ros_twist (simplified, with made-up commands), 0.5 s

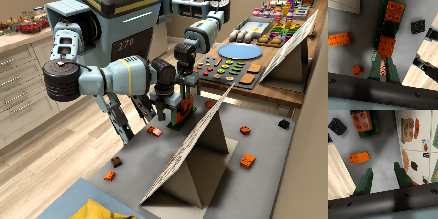R 444 -184 113, 1 0 -100, 99 14 1, 48. L 394 8 100, -1 0 -100, -99 -13 1, 12. Base. Camera 905 -692 652, -55 60 -58, 77 64 -8

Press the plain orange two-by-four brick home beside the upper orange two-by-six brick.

right_twist: {linear: {x: 0.000, y: 0.000, z: 0.000}, angular: {x: 0.00, y: 0.00, z: 0.00}}
right_gripper: {position: 0.048}
left_twist: {linear: {x: 0.000, y: 0.000, z: 0.014}, angular: {x: 0.00, y: 0.00, z: 0.00}}
left_gripper: {position: 0.012}
cmd_vel: {linear: {x: 0.000, y: 0.000}, angular: {z: 0.000}}
